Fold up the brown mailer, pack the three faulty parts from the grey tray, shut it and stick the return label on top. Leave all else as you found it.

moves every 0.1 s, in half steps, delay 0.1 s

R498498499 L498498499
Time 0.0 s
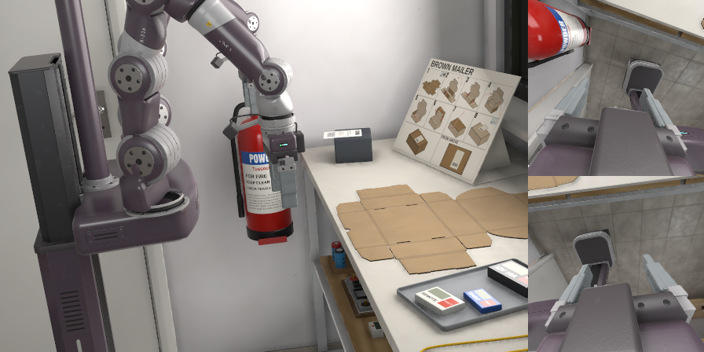C517 R502620599500600500517500402094e451517609 L486613764499600499516500401094e442521724

R498494499 L498494499
R498484499e500484500 L498484499e500484500
R498470499e503468499 L500468500e502468501
R498456499e500456500 L500454500e500456500
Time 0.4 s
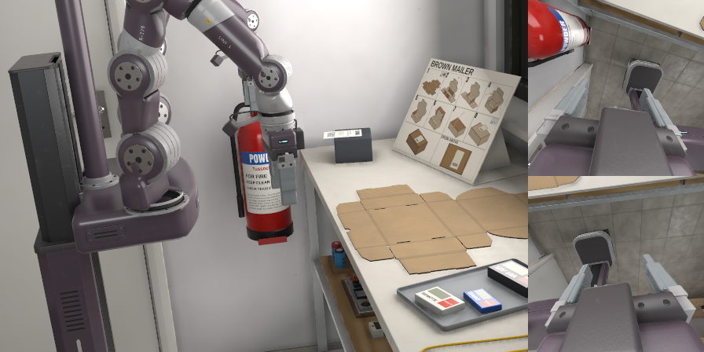C517 R502618598500600500517500402094e450516610 L486610764499600499516500401094e442520724

R498446499e495454502 L498446499e497454496
R498446499e495454502 L498446499e497454496
R498450499e497456501 L498450499e498456499
R500456500e500458500 L498456499e500456500
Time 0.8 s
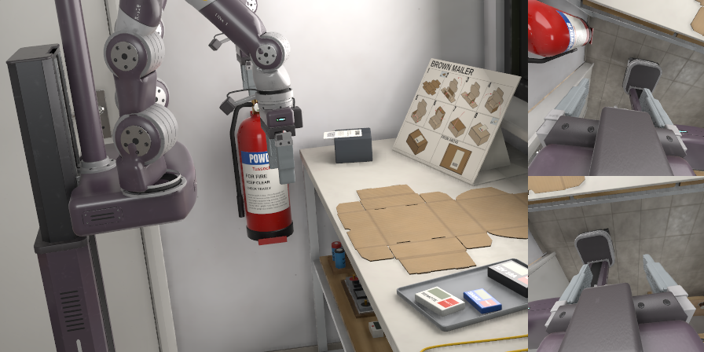C517 R501607598500600500517500401094e450506610 L486599764500600500516500401094e441511723

R500460500e503458499 L498458499e500458500
R498458499e502458501 L498458499e500458500
R498458499e500458500 L498458499e500458500
R498456499e500458500 L498458499e500458500
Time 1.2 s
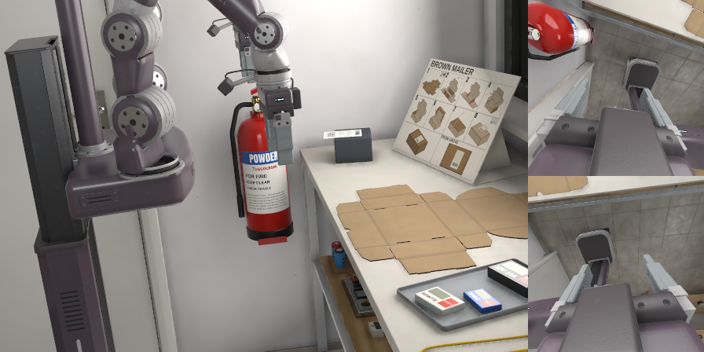C517 R502598599500600500517500401094e450497610 L486591764499600500516500401094e441502723

R498458499e503458499 L498458499e500458500
R498468499e508460497 L498466499e503458504
R498482499e510472498 L498480499e503472504
hold
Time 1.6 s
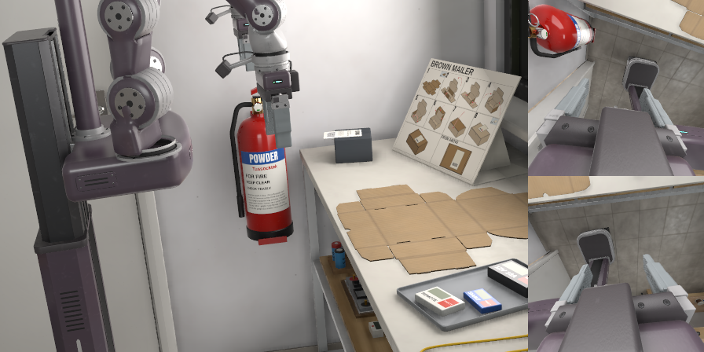C517 R502591598500600500517500401094e450488610 L486583764499600499516500401094e442493724

hold
hold
hold
hold
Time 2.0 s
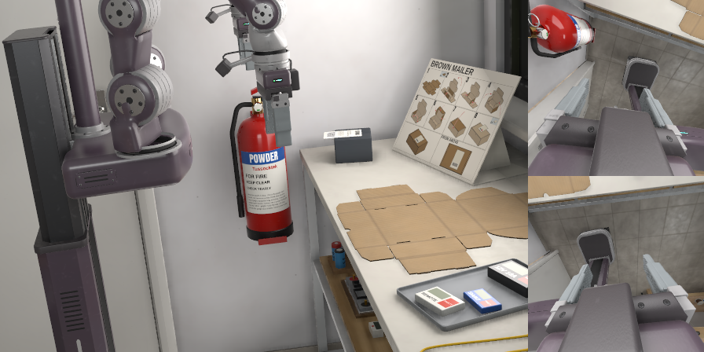C517 R502591599500600500517500401094e451487609 L486583764499600499516500401094e442491724

B505501497
B518503489
B534505479
B546506472
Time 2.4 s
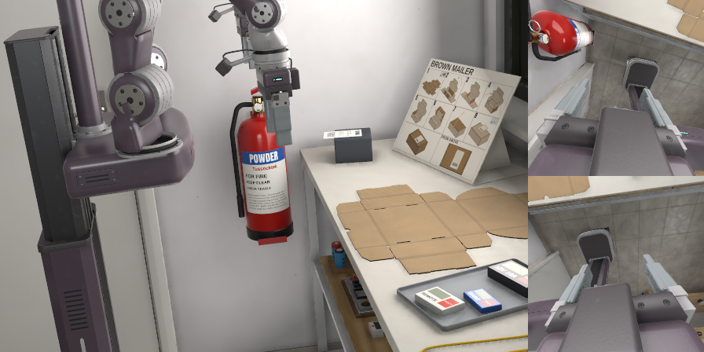C517 R503590598501600500515500401094e453487610 L491582764500600500514500401094e445491724

B550507470
B545507472
B533505479
B517502489
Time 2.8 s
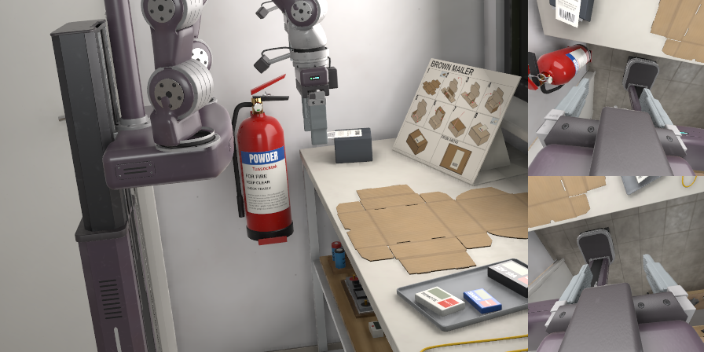C517 R520591597499600500507500400094e468487613 L522584764499600499506499400094e470492727

hold
hold
hold
hold
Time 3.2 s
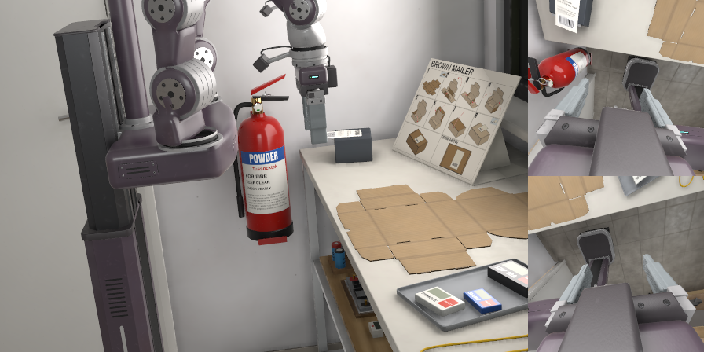C517 R519590596500600500506500400094e470487613 L522582762500600500505500400094e474491727

hold
hold
hold
hold
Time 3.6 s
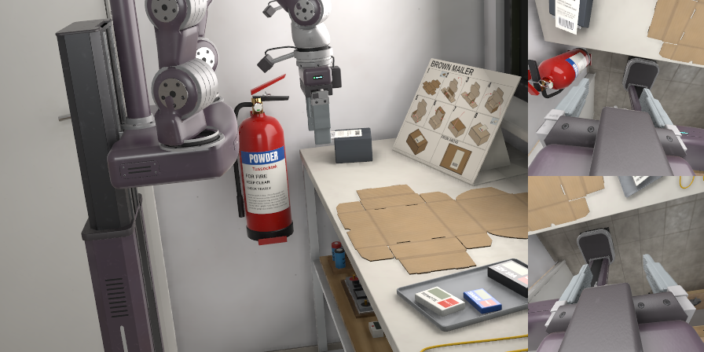C517 R521591596499600500506500400094e471487613 L524583763499600499505500400094e475491727

hold
hold
R525530517500500500483 L520534469500500500483
R550562534500500500466 L538568436500500500466
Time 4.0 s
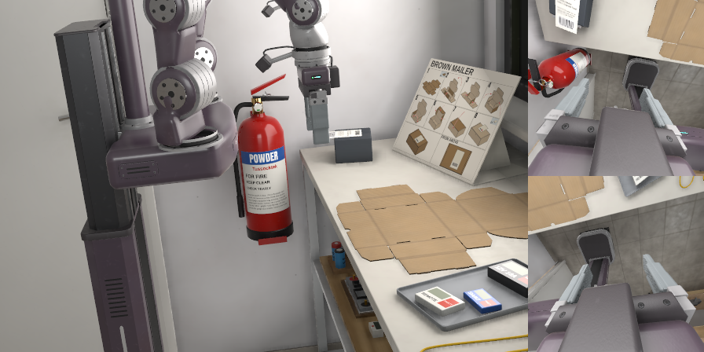C517 R520591596500600500506500400094e471487613 L524583762500600500505500400094e475491727

R565576541 L548586421500498500500
R566578542501498498482 L549586419500498500482
R564576543501498498500 L546584420
R561574544501500498483 L543584421499500497483
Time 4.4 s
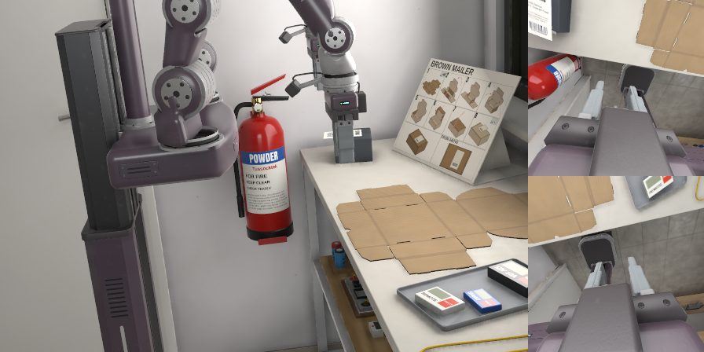C517 R534607605499600500507500400043e489493611 L534601746498600500506500400043e485496726

R561574544501500498500 L543584421
R562576542502498496484 L543584421499498497484
R562578542 L545584422
R560578541501500498490 L545586422499498497490
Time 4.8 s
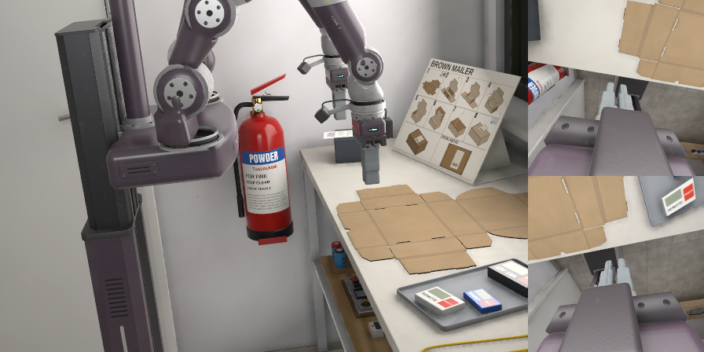C517 R546623614499600500507500400010e508504614 L543619730499600501507501400010e500505722

R558580540 L544588424
R553582537 L541592426
R544588533502498496500 L536598435
R536596527 L529606445
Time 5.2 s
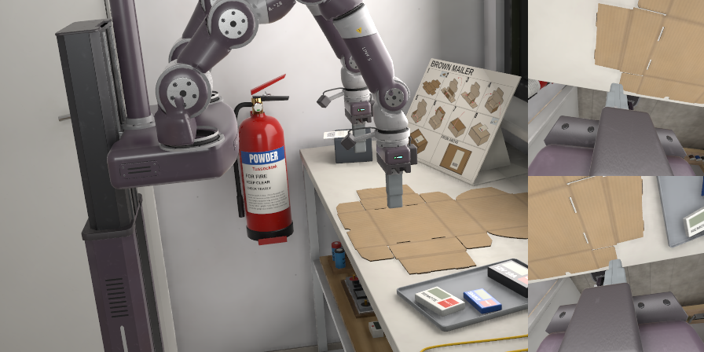C517 R558640622499600500507500400000e522520619 L553638715499600501507501400000e514519715

R522602515 L517614466
R508600506499500497500 L505614485
R499580502 L500592496
R497556501 L498560499
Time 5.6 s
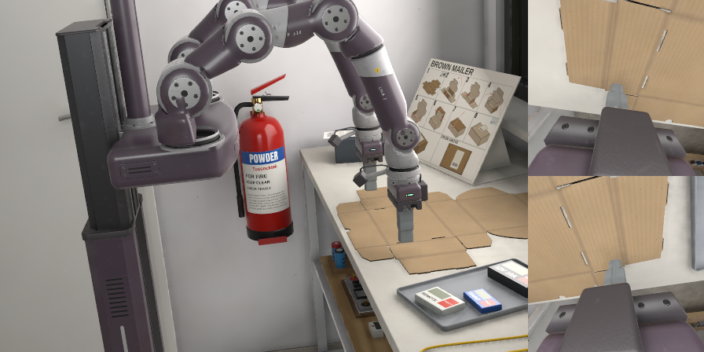C517 R562661625499600500508500400000e532539622 L556662709499600501507501400000e524539710

R498538499 L497538501
R498524499 L497524501
R498516499 L497520501
hold
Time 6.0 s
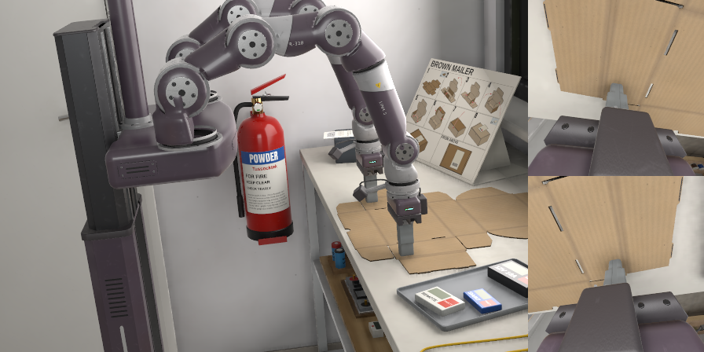C517 R562667625501600500508500400000e534546622 L556667709501600500507500400000e527546710

hold
R498512499 L497512501
R498508499 L496508500
R488508501 L490506502
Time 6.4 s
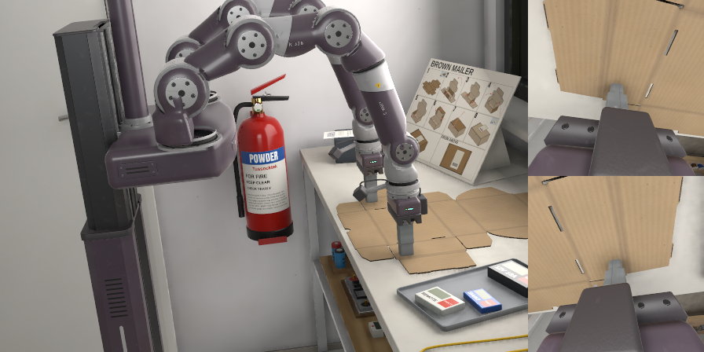C517 R562667625500600500508500400000e534546622 L556667709500600500507500400000e527546710

R480508504 L482506505
R471508506500502500500 L477506506500502500500
R463508506 L471506508
R465508507501502503500 L471506508499502502500
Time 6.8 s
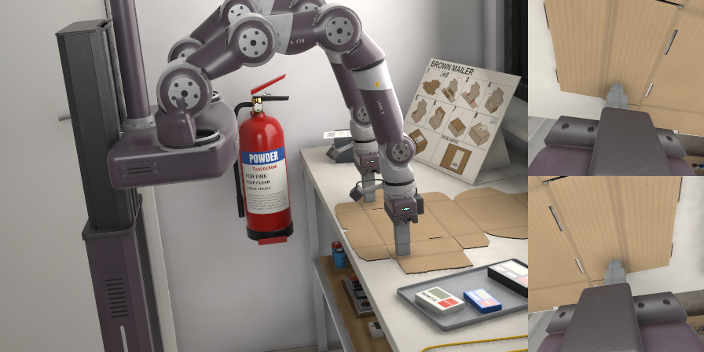C517 R560667625501600500507500400000e533544623 L554667710501600500507500400000e526545710

R466508506 L474508507
R468508506499502502500 L475508505
R468508506499502502500 L474508507502502501500
hold
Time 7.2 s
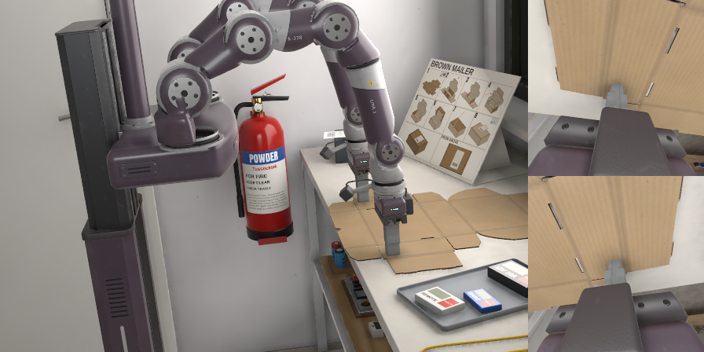C517 R555667626501600500506500400000e532543624 L551667711501600500506500400000e525544711

L487508503
R491508500
hold
R491504500 L491504500
R491486500 L490486502
R489468499 L487468503499500502500
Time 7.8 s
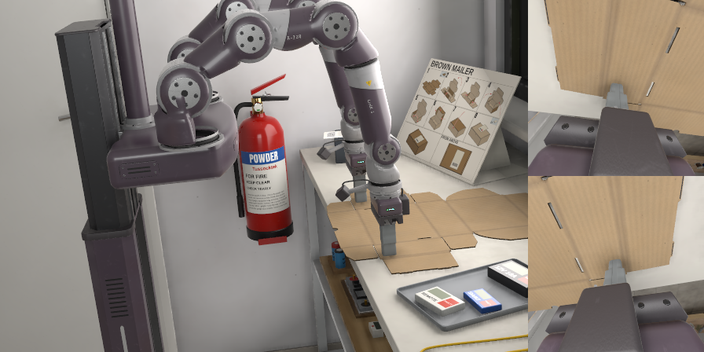C517 R553667627501600500505500400000e532542624 L549667711501600500505500400000e525543711

R475470483 L471470517
R455490464 L450488533
R444502455 L439502541
R450506457 L443506539
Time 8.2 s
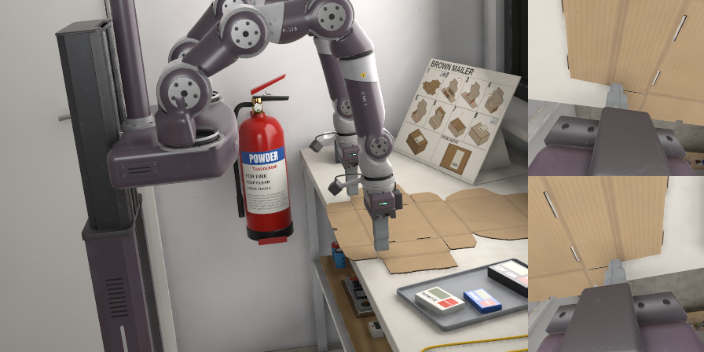C517 R548663623500600500506500400000e530537621 L544662715500600500505500400000e522538714

R469516473 L463516524
R487524489 L485526508
R498524499 L498524499
R500516504 L498516495
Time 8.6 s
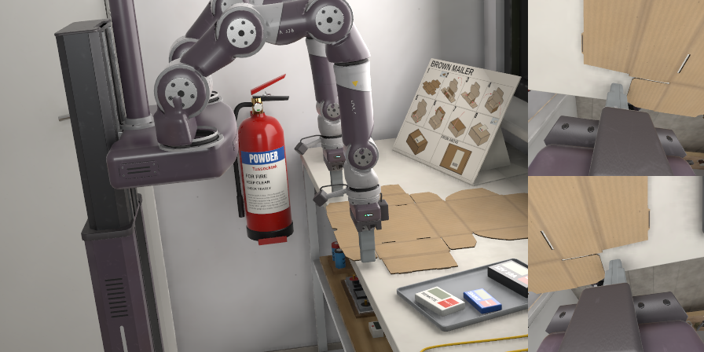C517 R541666617500600500505500400000e530539617 L536666720500600500505500400000e522540719

R498506513 L499506488
R495504520 L498504481
R496504522 L500504478
R498504521 L500504478
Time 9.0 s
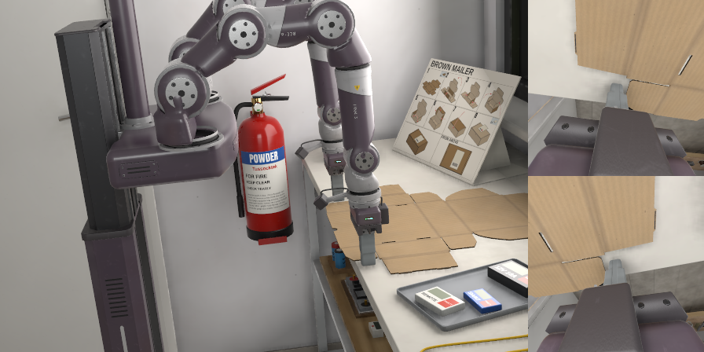C517 R541667619500600500506500400000e530541618 L536667718500600500505500400000e522541717

L501504485
hold
R500504504
hold
hold
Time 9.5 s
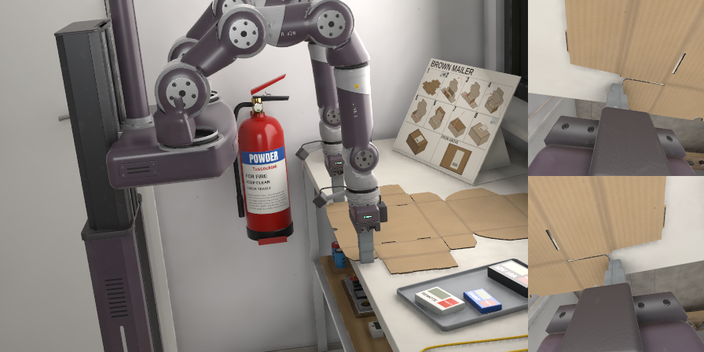C517 R541667621500600500505500400000e530541620 L536667716500600500505500400000e523541715

R499504506 L501504494
R498504508 L500504491
hold
R498504508
hold
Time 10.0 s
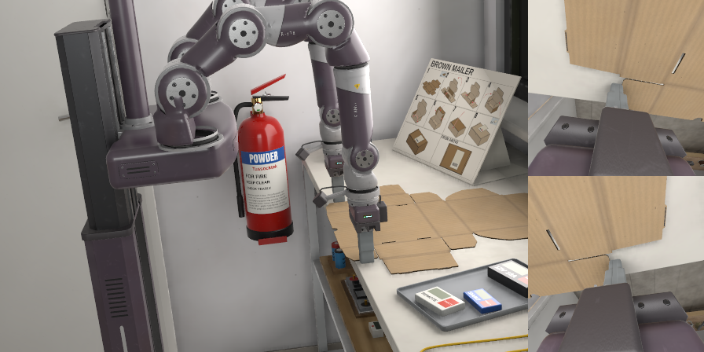C517 R541667622500600500505500400000e530541620 L536667716500600500505500400000e523541715

hold
R499502506 L501502494
R499500506 L500500496
R499494506 L501492494
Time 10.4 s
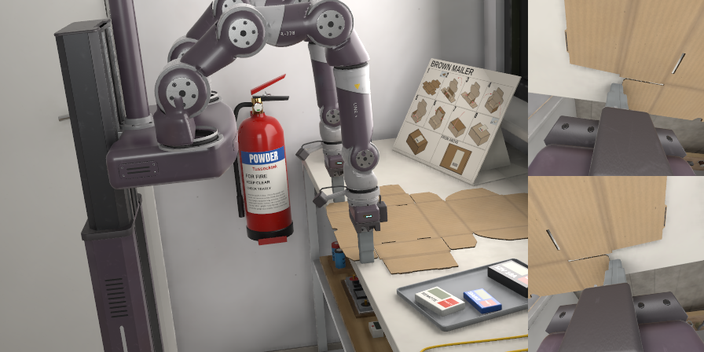C517 R541667622500600500505500400000e530541620 L536667716500600500505501400000e523541715

R498486508 L501484494
R497476510 L500476491
R496470513 L498470486
R496466518 L498466481
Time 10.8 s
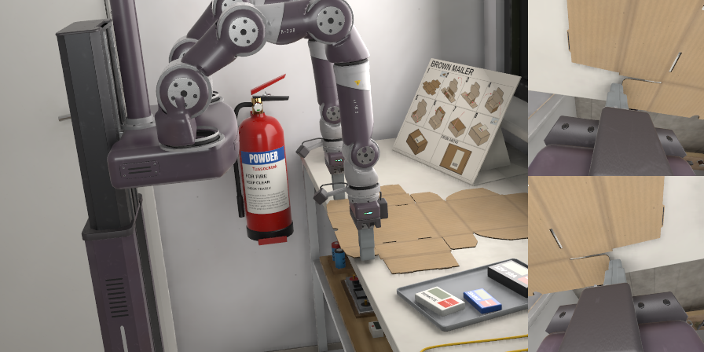C517 R541665622500600499506499400000e529538621 L536665716500600500505501400000e522539715

R496466522 L500464478
R495468529 L501468471
R496474527 L500474473
R496490500 L498490499
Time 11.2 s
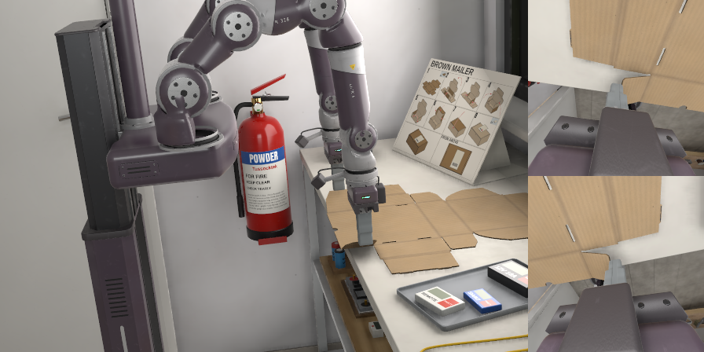C517 R541657625500600499505499400000e526531623 L536657712500600501506501400000e519532712

R499510470 L497508530
R500530464 L498530535
R501544476 L497546523
R498544495 L496544507
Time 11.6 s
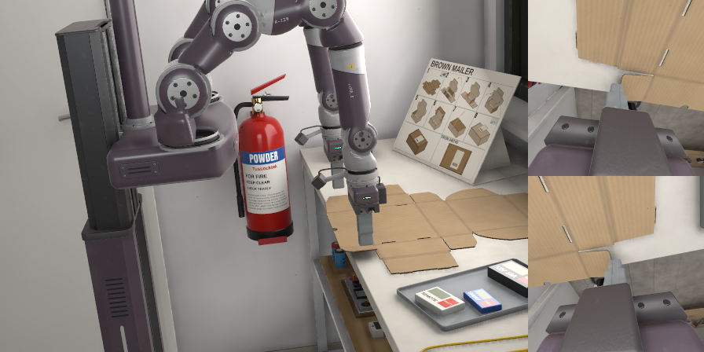C517 R541659621500600500505500400000e527533620 L536659716500600500505500400000e519533715

R499532506 L500530496
R496508512 L500508487
R497486514 L497488483
R496470518 L498470481
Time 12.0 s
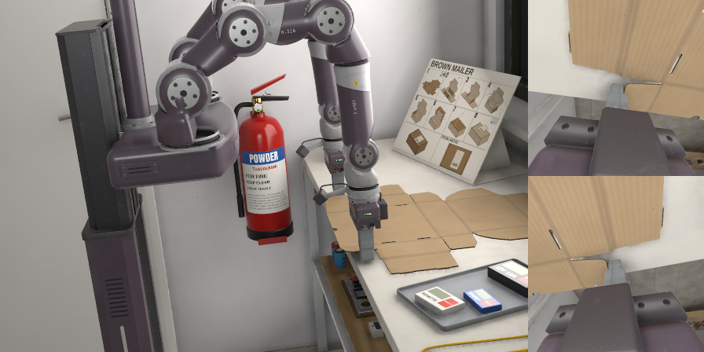C517 R541666622500600500505500400000e529539620 L536666716500600500505500400000e522539715

R496464522 L497464479
R497464530 L498464472
R498468537 L500466464
R497472547 L501472453
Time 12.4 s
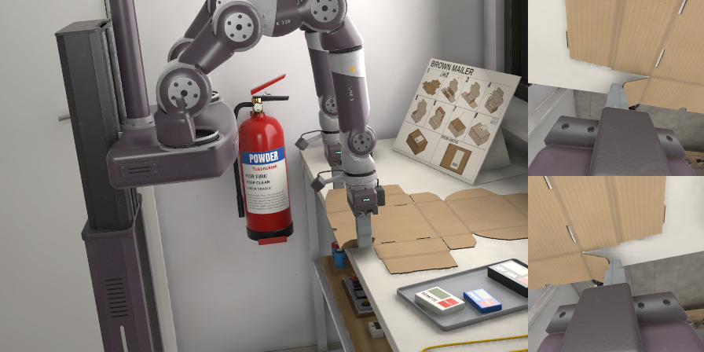C517 R541659626500600500506500400000e527533624 L536659712500600500505500400000e520533712

R497480556 L501480445
R497488561504502500500 L502488441496500500500
R497496561509500500500 L502496441491500500500
R495510555512500499500 L502508445489502499500
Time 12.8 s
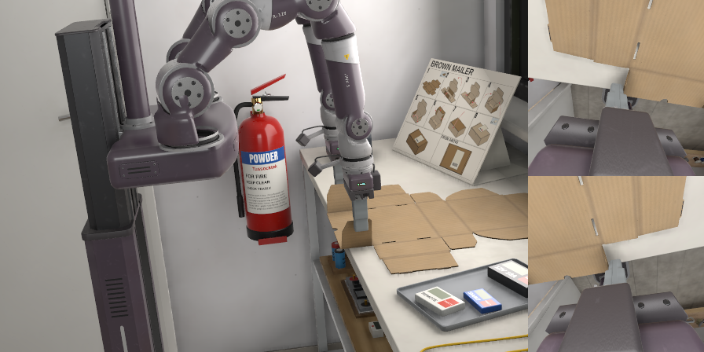C517 R540654636500600500505500400000e524529632 L537654701500600500505500400000e517530704

R497520547512500499500 L502520452489502499500
R499530538513500502500 L502530461489500499500
R500536531513500502500 L502538470487500498500
R501540521512500499500 L500542482487500498500
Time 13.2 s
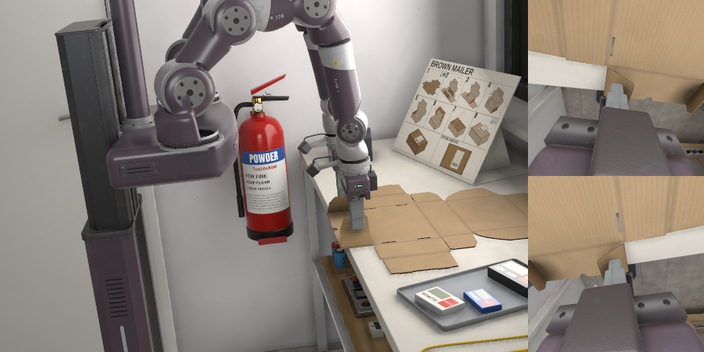C517 R539659646499600508505508400000e522534636 L537658691500600493505493400000e517534699

R499540511510500498500 L498540490489500499500
R498524504507500499500 L499524497
R498508499
L500504500
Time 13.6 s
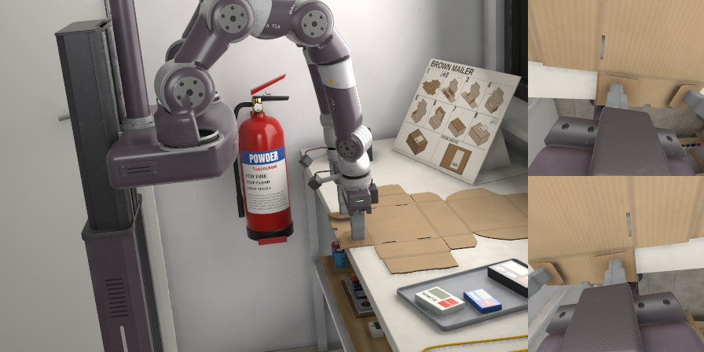C517 R540666649500599514505514401000e520542635 L537665688501599486505486401000e515542701

hold
R499500497 L499498502
R499470484 L497468514
R499438470498500499500 L497438530
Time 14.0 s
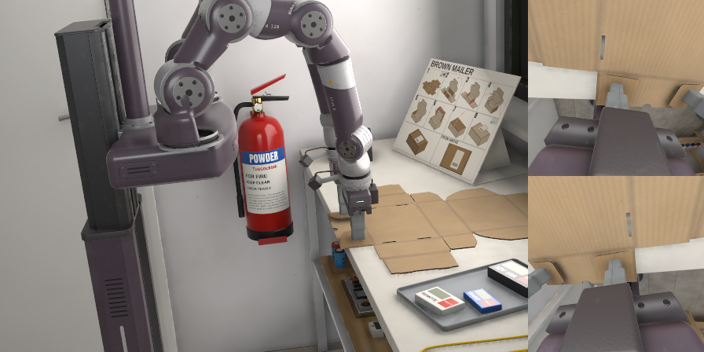C517 R540665649499599515505515401000e520542634 L537665689500599486505486401000e515542701

R497442461491500500500 L494442539507498499500
R495466455482500500500 L492466543517498502500
R499484453478500500500 L496484545521500502500
R507488454480502499500 L505488545520500501500
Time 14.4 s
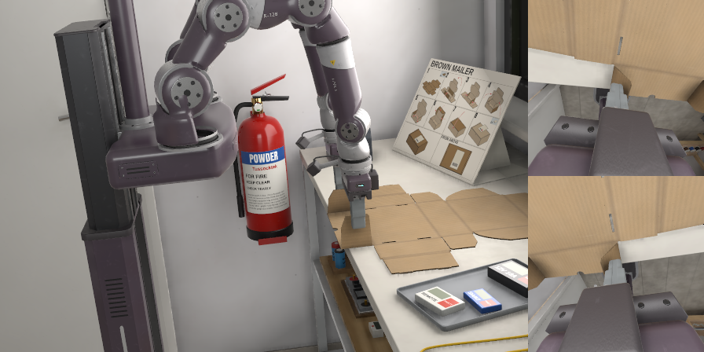C517 R540655641500600507506507400000e521532631 L537655697500600493505493400000e515532704

R538492454488502496500 L535492551513500497500
R573496451495500493500 L568496556507500495500
R592500449 L587498559503500495500
R598502450499500493500 L593500559501500494500
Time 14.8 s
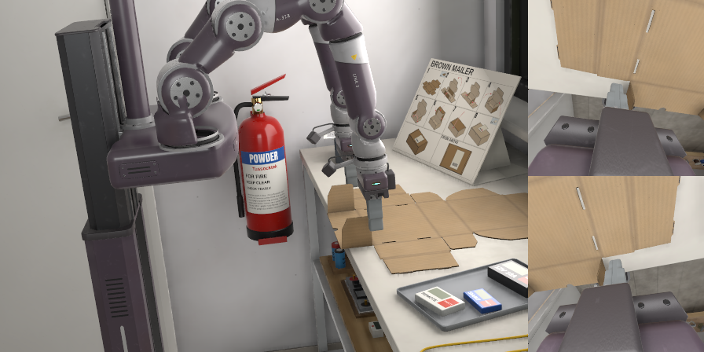C517 R550654631502600501505500400000e526530628 L546654707502600500505500400000e520531707

R601504454500500491500 L595506556502500492500
R600508460500500491500 L596510550502500492500
R600516469499500493500 L599516540502500492500
R602524479499500493500 L600522532502500492500
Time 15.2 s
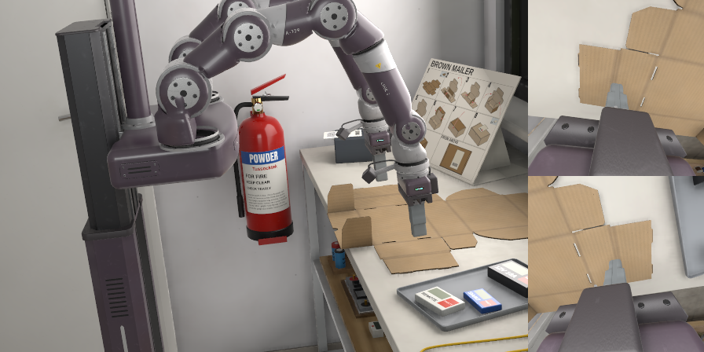C517 R572656623507600501505501400000e531537620 L567656718506600500505499400000e525538715

R603530486498500490500 L602530524503500490500
R595534493500500491500 L594534517500500491500
R559534498 L557532510501500494500
R522530500500500496500 L521530503
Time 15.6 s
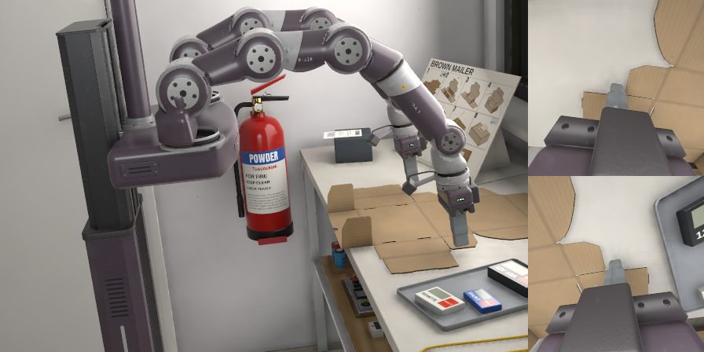C517 R592663621511599501505500400000e537554618 L587663722511599500505499400000e531554718

R500520500 L501520498
R496512504 L498512495
R496506512 L499504488
R497504519 L500502482
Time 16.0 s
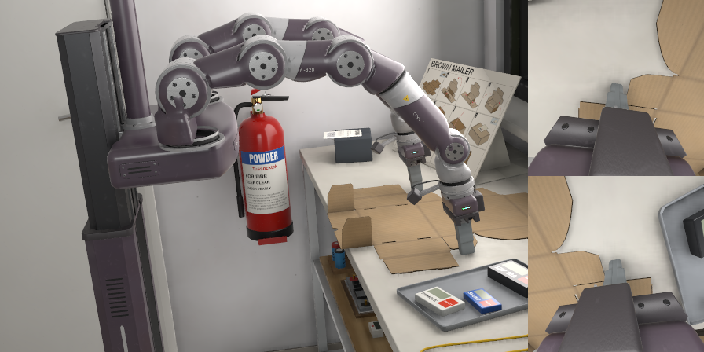C517 R593667621512599501505500400000e537560618 L588667722512599501505500400000e532561718

R497504523 L501502480
R498504521 L501504480
R498504517
L500504491
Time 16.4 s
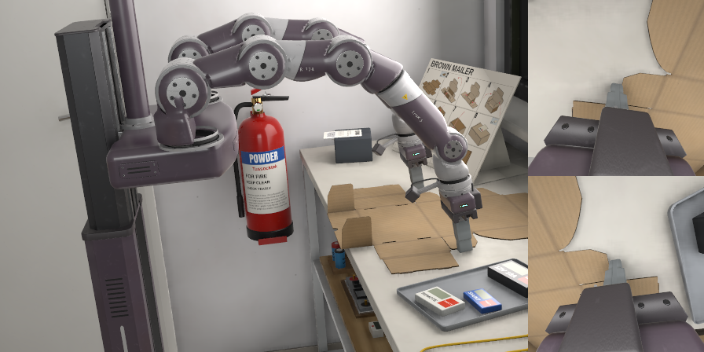C517 R593667624512599500506499400000e537560621 L588667718512599501505501400000e532561716

R499504506
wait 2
R499502506 L498502495
R499500506 L498500495
R499492506 L498492495
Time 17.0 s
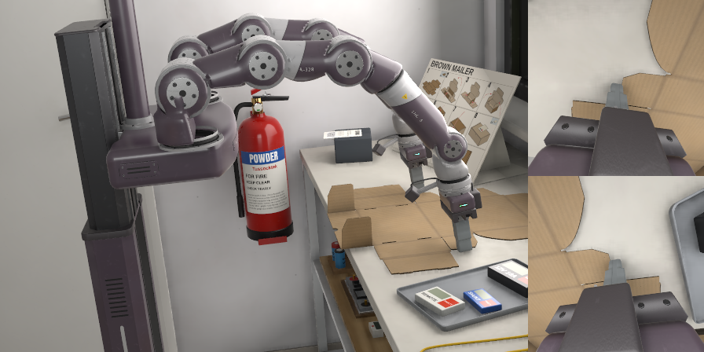C517 R593667625512599500506499400000e537560621 L588667718512599502505501400000e532561715

R498484508 L499484493
R499474511 L498474490
R496470513 L497468487
R496466518 L497466483
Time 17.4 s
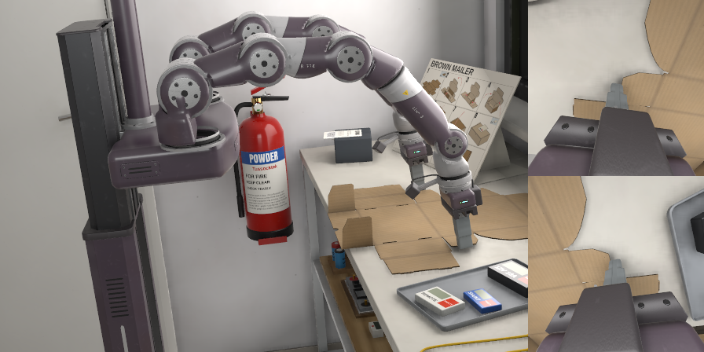C517 R593665625512599500505499400000e537557621 L588665718512599502505501400000e531558715

R496466522 L498466477
R497466530 L498468472
R496472527 L499472475
R498490499 L497490501
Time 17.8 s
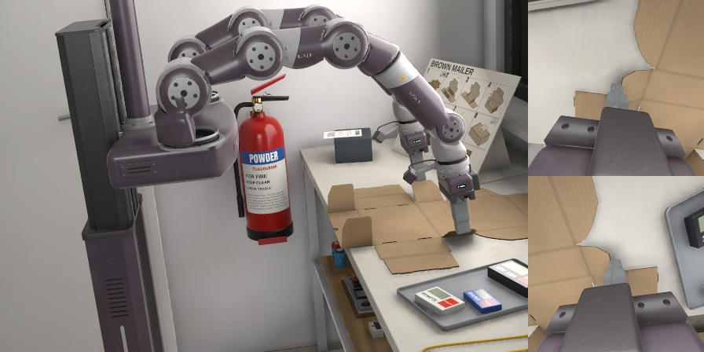C517 R593657628513599500506499400000e536551623 L588657715512599502505501400000e531552713

R500510469 L496508531
R501530462 L495530538
R499544475 L497544525
R496544494 L496544507
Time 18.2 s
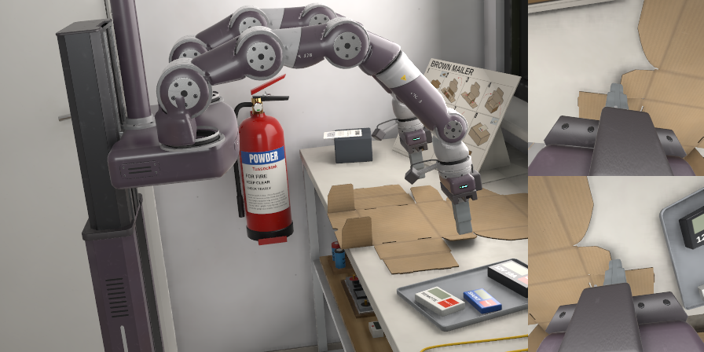C517 R593659625512599501506500400000e536552621 L588658718512599501505500400000e531553716

R497530505 L499530493
R498508513 L498508486
R497488516 L499488484
R496470518 L497472483
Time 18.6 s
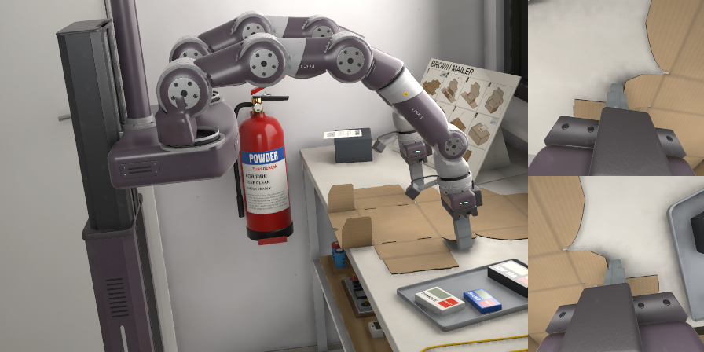C517 R593666625512599501505500400000e537558621 L588665718512599501505500400000e532559715

R496462522 L497464479
R497464530 L498464472
R496466536 L500466464
R497472547 L501472453
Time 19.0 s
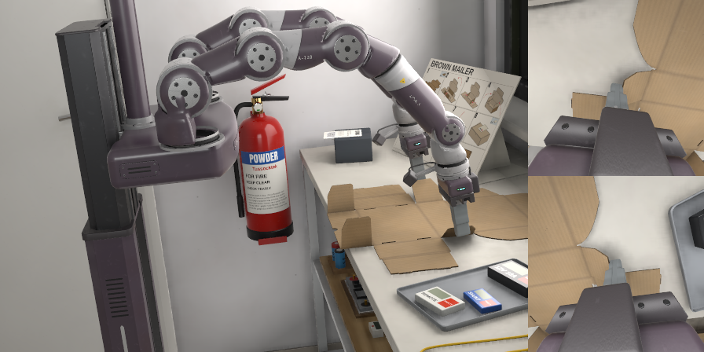C517 R593659629513599500505500400000e536552623 L588659714512599501505500400000e531553713

R496480554 L501480445497500501500
R498490559504500500500 L502488441496500500500
R495496560509500500500 L501496440492500498500
R493508555511500501500 L500508446489500499500
